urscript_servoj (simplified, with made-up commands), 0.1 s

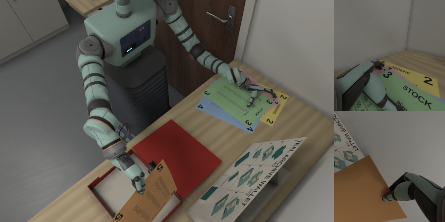R joints 83 45 15 59 46 -94 11, 714 -478 357, 36 -23 -90, 93 -1 38, 0, tips 12 35 106, 13 48 107, 5 37 58. L joints 43 14 -3 78 1 -68 116, 715 257 4, 67 -29 -68, -44 -90 -5, 81, tips 13 31 88, 18 -110 90, 3 -111 91. Torso joints 182. Base. Camera 953 -542 1048, -44 36 -83, 70 71 -7
right: servoj([1.4422, 0.7898, 0.2668, 1.0246, 0.8062, -1.6476, 0.2001])
right: rq_move(255)
right: set_thumb([0.012, 0.035, 0.106])
right: set_index([0.013, 0.048, 0.107])
right: set_middle([0.005, 0.037, 0.058])
left: servoj([0.7573, 0.2448, -0.0506, 1.3554, 0.0162, -1.1895, 2.0224])
left: rq_move(0)
left: set_thumb([0.013, 0.031, 0.088])
left: set_index([0.018, -0.110, 0.090])
left: set_middle([0.003, -0.111, 0.091])
set_torso([0.182])
set_base([0.000, 0.000, 0.0000])

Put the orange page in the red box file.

right: servoj([1.4445, 0.7897, 0.2656, 1.0212, 0.8051, -1.6462, 0.1994])
right: set_thumb([0.013, 0.046, 0.103])
right: set_index([0.014, 0.038, 0.104])
right: set_middle([0.005, 0.037, 0.057])
left: servoj([0.7566, 0.2451, -0.0520, 1.3496, 0.0161, -1.1834, 2.0231])
left: set_thumb([0.010, 0.030, 0.089])
left: set_middle([0.001, -0.108, 0.093])
set_base([0.000, 0.000, -0.0002])
